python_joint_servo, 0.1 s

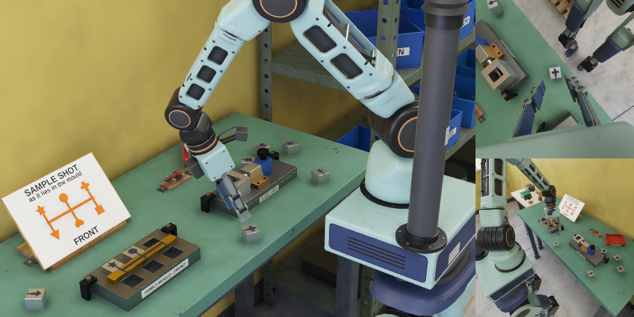R joints -50 36 -30 118 4 48 136, 366 89 97, -17 -34 -93, -89 45 1, 50. Torso joints 399. Base. Camera -508 1223 987, 53 -70 -47, -80 -60 -3
arm.servo_j([-0.878, 0.624, -0.521, 2.053, 0.067, 0.838, 2.377])
arm.gripper.move(0.050)
torso.move(0.399)
base.move(0.000, 0.000, 0.000)

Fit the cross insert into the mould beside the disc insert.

arm.servo_j([-0.846, 0.636, -0.531, 2.080, 0.106, 0.817, 2.399])
